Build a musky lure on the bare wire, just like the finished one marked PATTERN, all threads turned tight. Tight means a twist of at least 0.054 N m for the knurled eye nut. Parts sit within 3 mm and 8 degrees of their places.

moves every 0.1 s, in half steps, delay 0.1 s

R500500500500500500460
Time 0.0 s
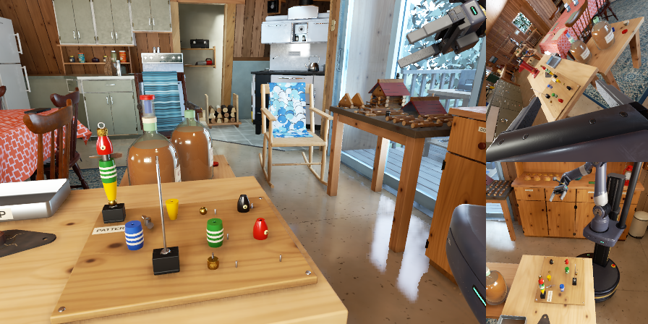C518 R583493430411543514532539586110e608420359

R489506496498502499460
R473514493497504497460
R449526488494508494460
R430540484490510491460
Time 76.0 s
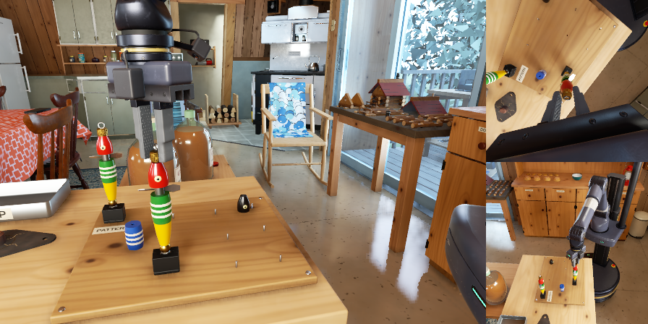C518 R466529361499600500595501468025e544438350

R502498501500392500500
R502498501500392500500
R502498501499392502500
R502498501499394502500
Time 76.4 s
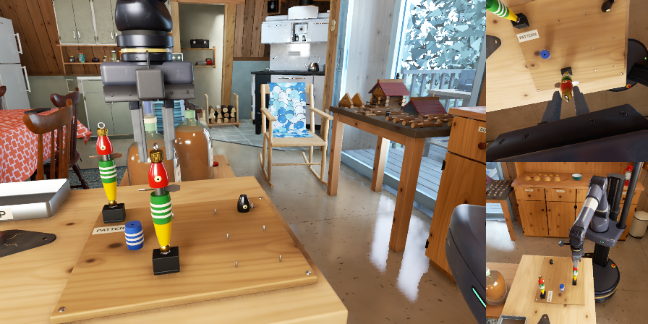C518 R466529361499600500592501538025e544439350

R502498501500400500500
R502498501500426500500
R502500501499458502500
R504498501499482502500
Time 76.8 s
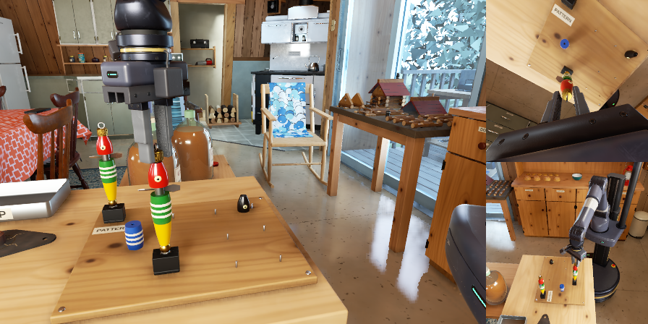C518 R466529361499600500546501589025e544439350

R504498501500494500500
R502498501
R502498501500500500475
hold
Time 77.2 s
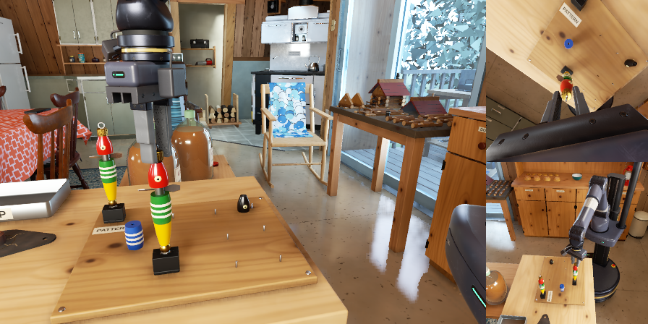C518 R466529361499600500538501593025e544438350

hold
hold
R502500501500508500500
R502500501500546500500
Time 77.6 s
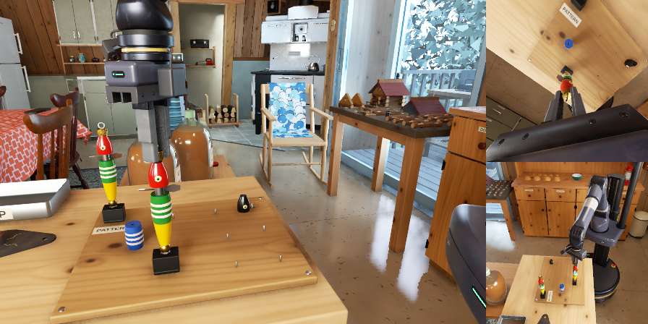C518 R466529361499600500539501592017e544438350

R502500501500588500500
R502500501500606500500
R502500501500608500500
R502500501500610500500
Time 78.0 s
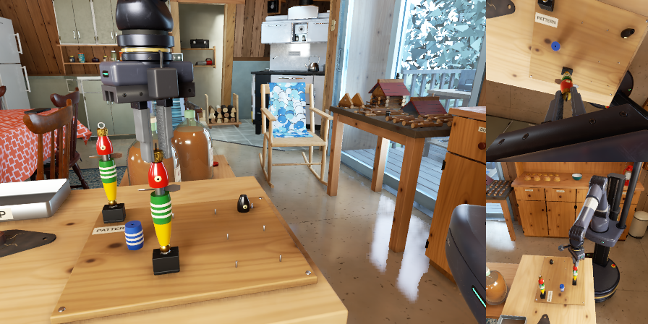C518 R466529361499600500586501551017e544438350

R502500501500610500500
R502500501500610500500
R502500501501610498500
R502500501501610498500
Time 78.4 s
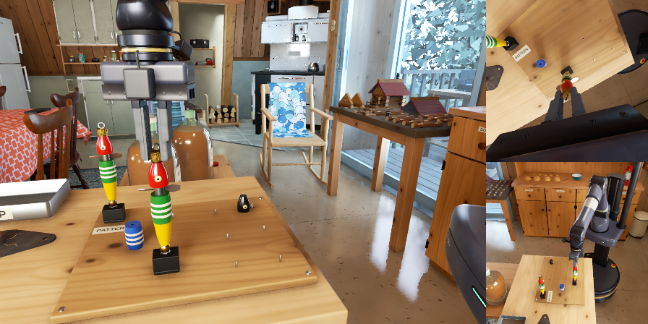C518 R466529361499600500596501471017e544438350

R502500501500610500500
R504500501500612500500
R504500501500610500500
R502500501500610500500
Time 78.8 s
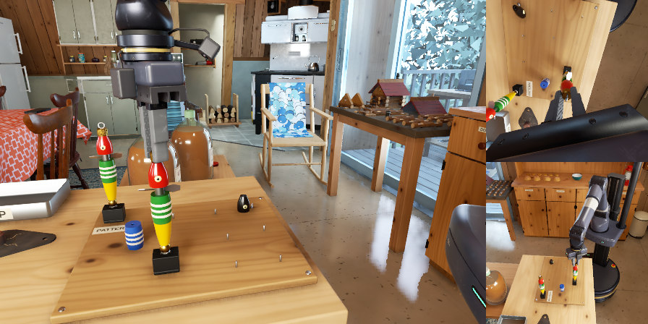C518 R466529361499600500543501410017e544438349

R502500501500610500500
R502500501500610500500
R502500501500610500500
R502500501500608500500
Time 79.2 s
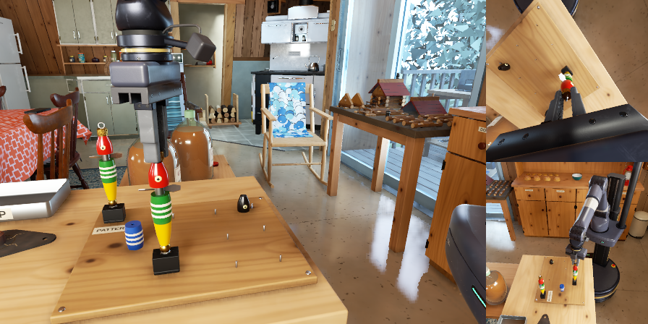C518 R466529361499600500463500407017e544438349

R502500501500610500500
R502500501500610500500
R502500501500612500500
R502500501500610500500
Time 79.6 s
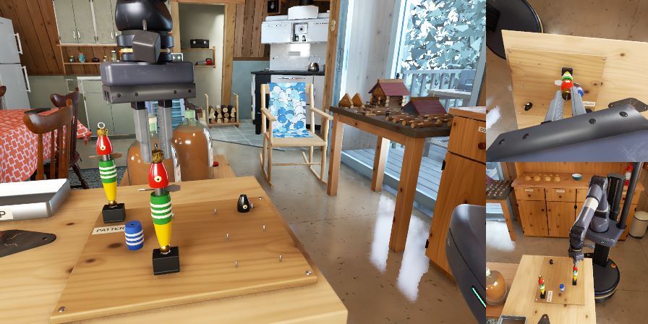C518 R466529361499600500407499464017e544439349

R502500501500610500500
R502500501500612500500
R502500501500610500500
R502500501500610500500
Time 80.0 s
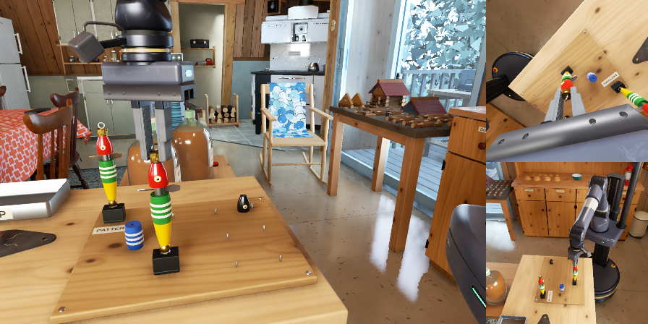C518 R466529361499600500407499536017e544439349

R502500501500610500500
R502500501500610500500
R502500501500600500500
R504500501500564500500
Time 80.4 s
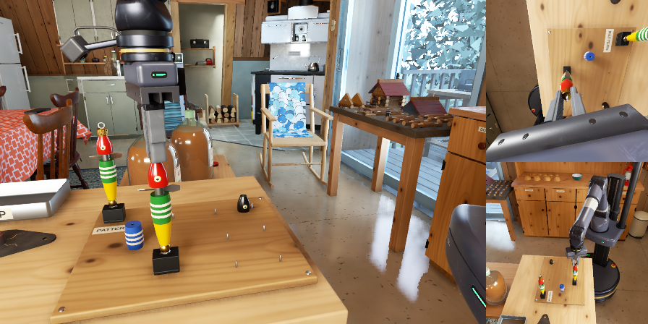C518 R466529361499600500472500596017e544439350

hold
hold
R502498501500500500500
hold
R502498501500500500510
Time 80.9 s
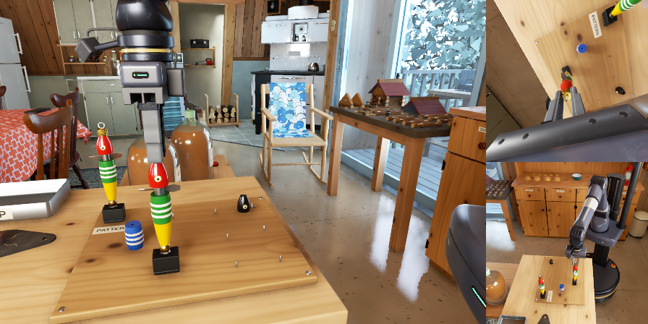C518 R466529361499600500491500600017e544438350

R502498501500500500508
hold
hold
R502500501500492500500
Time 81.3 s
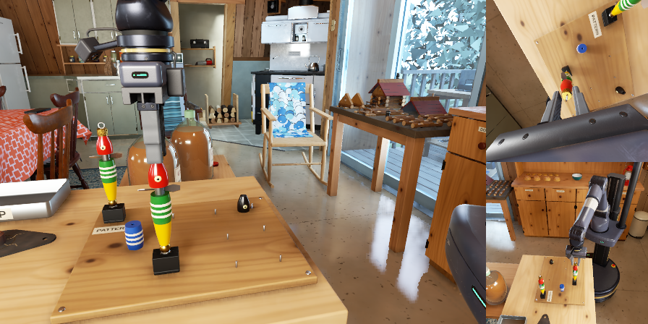C518 R466529361499600500491500600025e544438350

R502500501500456500500
R502498501500418500500
R503498499500402500500
R503498499499396502500
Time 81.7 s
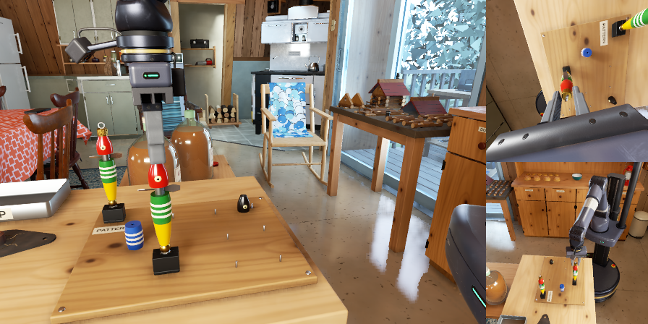C518 R466529361499600500451500587025e544439349

R502498501499396502500
R503498503500398500500
R502498501500396500500
R502498501500396500500
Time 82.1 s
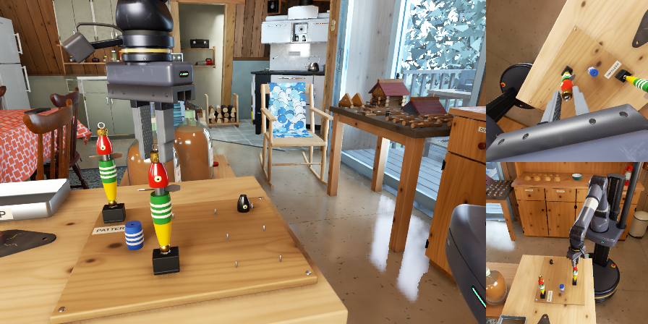C518 R466529361499600500404499528025e544438349

R502498501500396500500
R502500501500396500500
R502500501500396500500
R502498501500396500500
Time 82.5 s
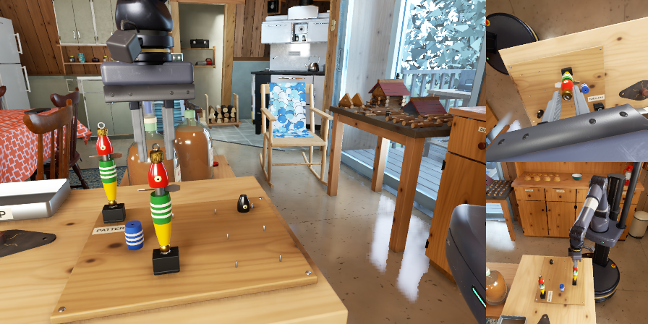C518 R466529361499600500408499461025e544438349

R504498501500396500500
R504498501500396500500
R502498501500394500500
R502498501500396500500
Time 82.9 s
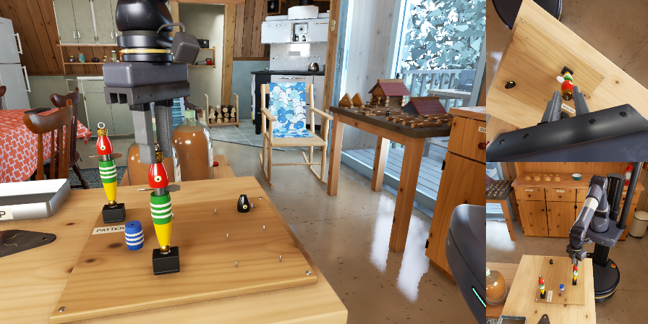C518 R466529361499600500471500404025e544438349

R502498501500398500500
R502498501500398500500
R502498501500398500500
R502500501500396500500
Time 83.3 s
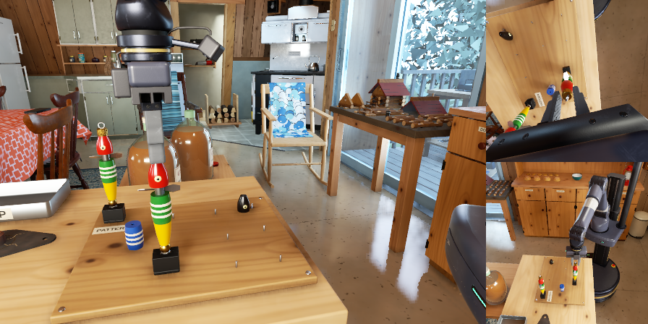C518 R466529361499600500547501412025e544438349

R502500501500396500500
R502498501500396500500
R502498501500396500500
R502498501499396502500
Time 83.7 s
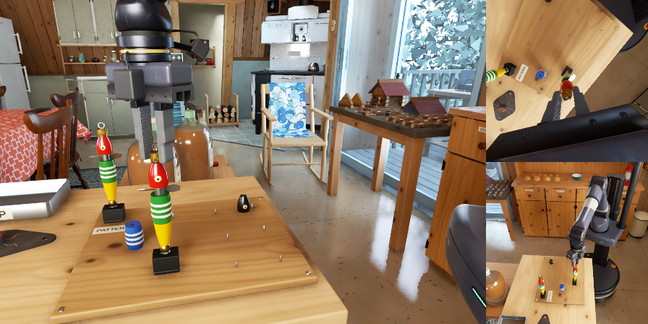C518 R466529361499600500592501461025e544439349

R502498501499396502500
R504498501500398500500
R504498501500398500500
R502498501500400500500
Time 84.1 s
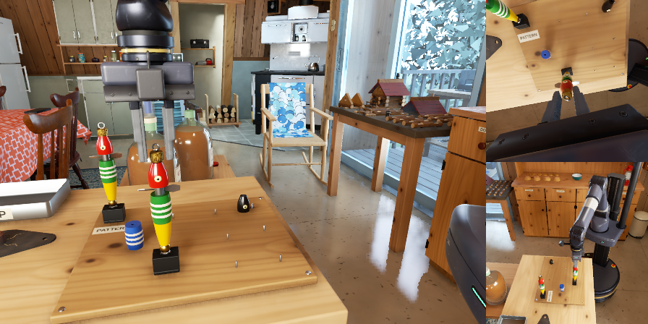C518 R466529361499600500589501546025e544438350

R502498501500428500500
R503500499500460500500
R502500501500482500500
R502498501
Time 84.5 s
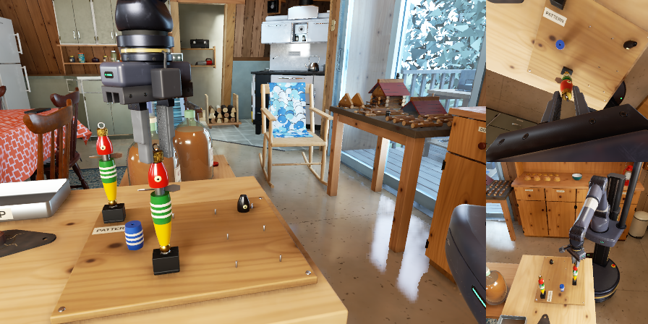C518 R466529361499600500559501581025e544439349

hold
R502498501499500502475
hold
R502498501500500500500
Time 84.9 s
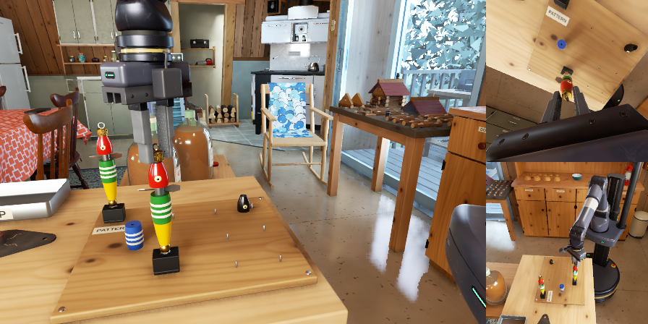C518 R466529361498600500558501582018e544438349

hold
R502498501500508500500
R504498501500544500500
R504498501500584500500
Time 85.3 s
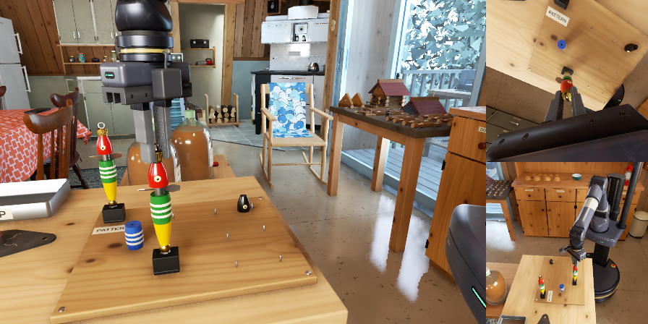C518 R466529361499600500563501577017e544438349

R502498501500602500500
R502498501500604500500
R502498501500606500500
R502498501500606500500
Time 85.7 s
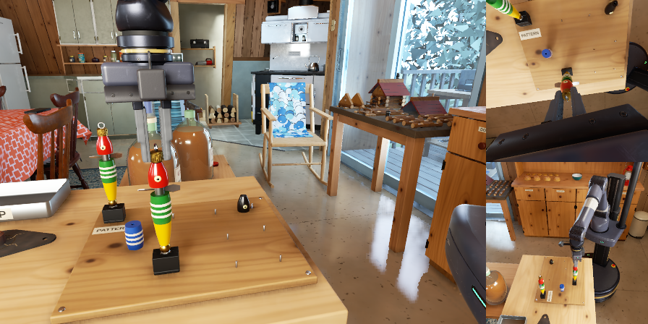C518 R466529361499600500599501513017e544438349

R502498501500606500500
R502498501500606500500
R504498501500604500500
R504498501500604500500
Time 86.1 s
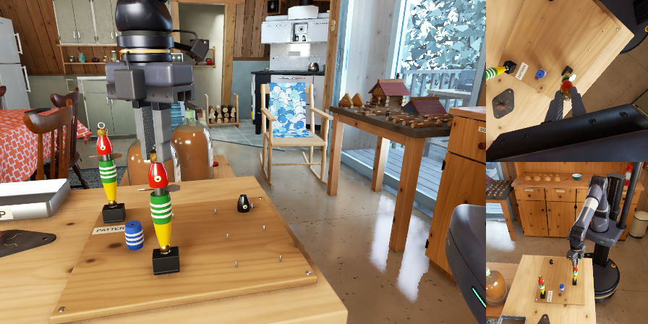C518 R466529361499600500579501438017e544438349

R502498501500604500500
R502498501498606499500
R503498499500606500500
R503498499500604500500
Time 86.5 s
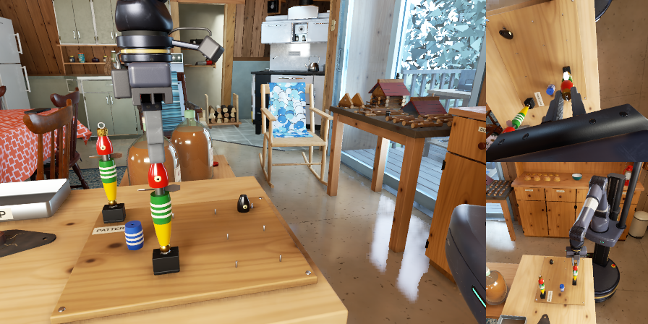C518 R466529361499600500520500402017e544439350

R502498501500606500500
R502498501500606500500
R502498501500606500500
R502498501499604502500
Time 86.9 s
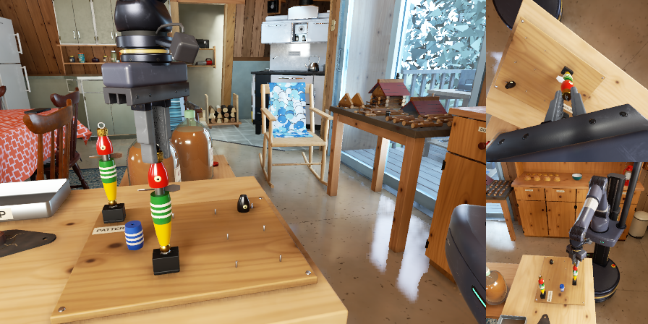C518 R466529361499600500437500423017e544439349

R504498501499604502500
R504498501500606500500
R502498501500606500500
R502498501500606500500
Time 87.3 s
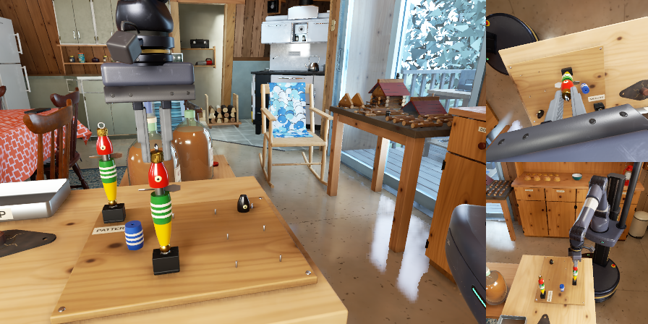C518 R466529361499600500402499480017e544438349

R502498501500606500500
R502498501500604500500
R502498501500606500500
R502498501500606500500
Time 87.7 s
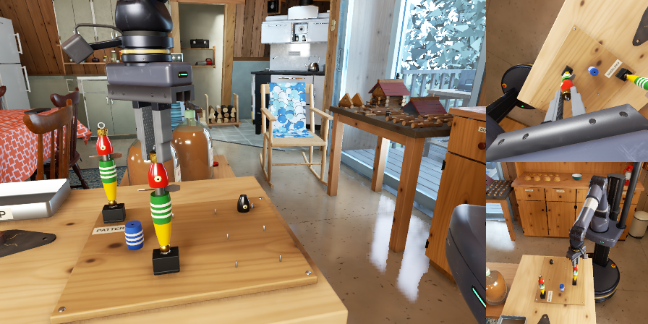C518 R466529361499600500418499557017e544439349

R502498501500606500500
R504498501500600500500
R504498501500562500500
R502498501500522500500
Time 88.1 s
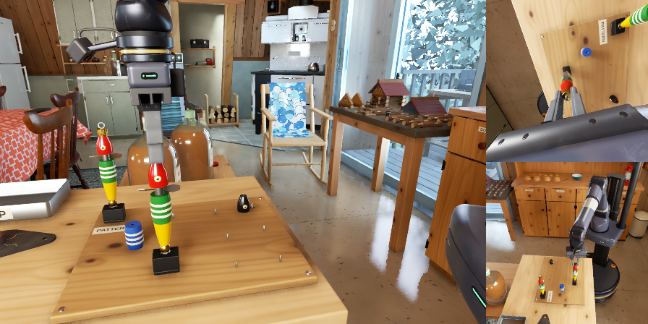C518 R466529361499600500486500599017e544439350

hold
hold
R502498501500500500510
R504498501500500500508
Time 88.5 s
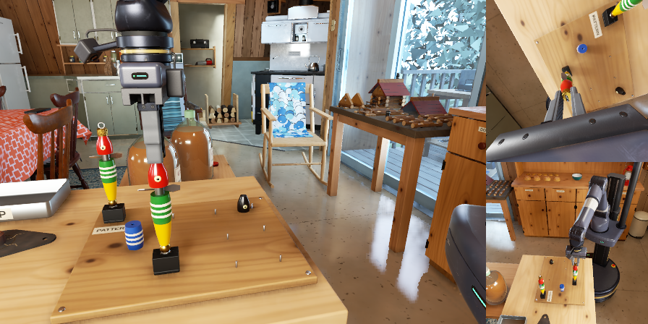C518 R466529361499600500490500600017e544439350

hold
hold
R502498501500494500500
R502498501500458500500
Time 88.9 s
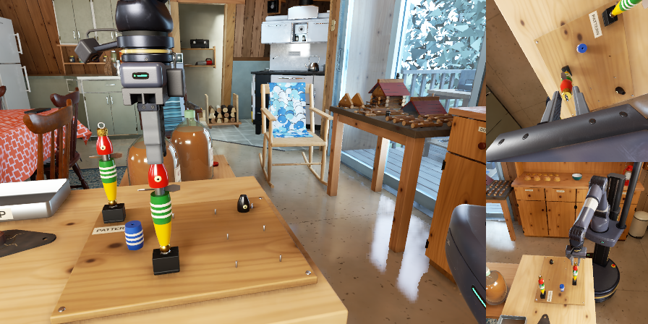C518 R466529361499600500490500600025e544439350

R503500499499420502500
R503500499499402502500
R502498501500398500500
R502498501500398500500
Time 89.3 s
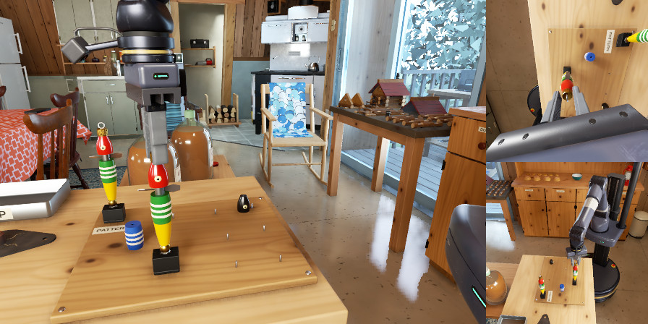C518 R466530361499600500436499577025e544439349

R502498501500398500500
R502498501500398500500
R502498501500398500500
R502498501500398500500
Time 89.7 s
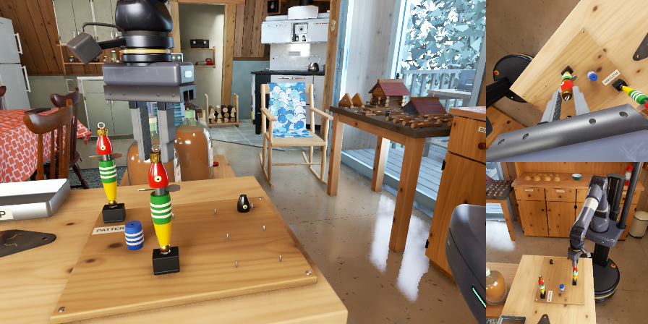C518 R466529361499600500401499511025e544439349

R502498501500398500500
R502498501500398500500
R502498501500398500500
R502498501500398500500
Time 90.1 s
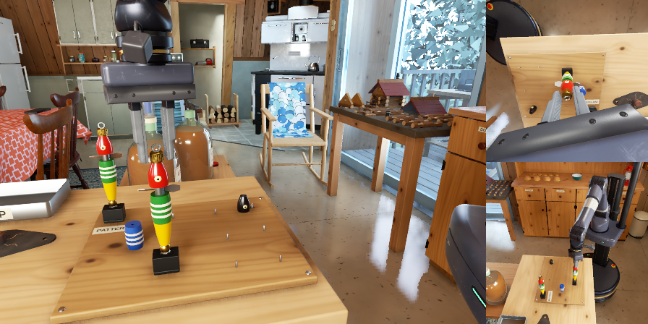C518 R466529361499600500421499439025e544439349

R502498501498404499500
R504500501498428499500
R504500501499458502500
R502498501499482502500
